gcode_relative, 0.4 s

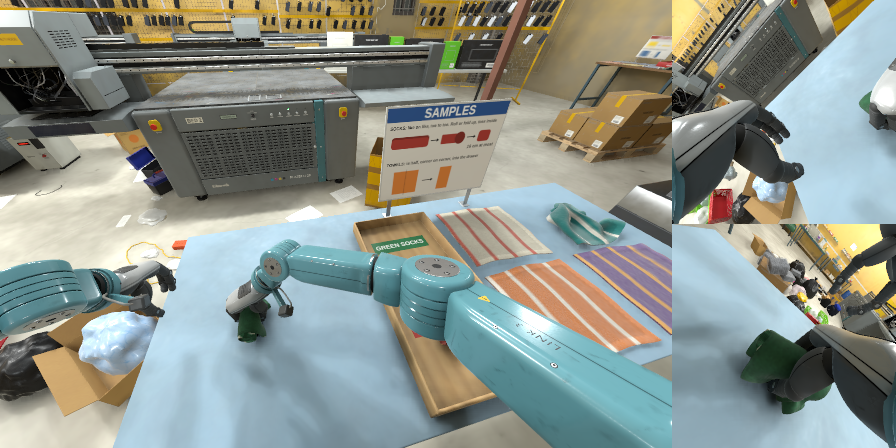R 403 207 835, 0 0 -100, -14 99 0, 11, tips 15 28 125, 21 54 125, 4 54 126. L 398 372 940, 0 0 -100, -98 -22 0, 45, tips 15 -17 124, 21 -76 125, 4 -77 125. Base. Head 0 42. Camera 146 0 1384, 74 0 -67, 0 -100 0

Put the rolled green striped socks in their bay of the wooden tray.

T1 G91 G1 X0.3 Y-1.7 Z27.5 A0.0 B0.0 C0.0 S0.1
T2 G91 G1 X0.0 Y0.0 Z0.0 A0.0 B0.0 C0.0 S44.9
